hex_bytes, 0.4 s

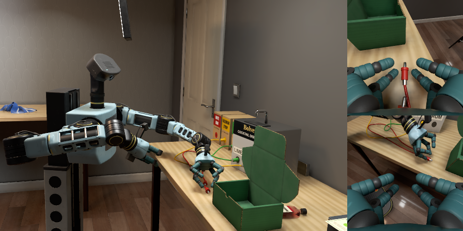R -61 393 1212, 56 57 60, 73 0 -68, 33, tips 19 -25 109, 19 25 109, -19 21 131, -19 -21 131. L 154 501 1267, 8 52 -85, -100 0 -9, 34, tips 19 25 110, 19 -25 109, -19 -21 131, -19 21 131. Base. Camera 546, 1 18 98, 100 -4 0

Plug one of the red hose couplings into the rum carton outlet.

8037FC801800800800B448008008008008008008008008008008008007837F88597F17FF7FEB3C800800800800800800800800800800800800800800800
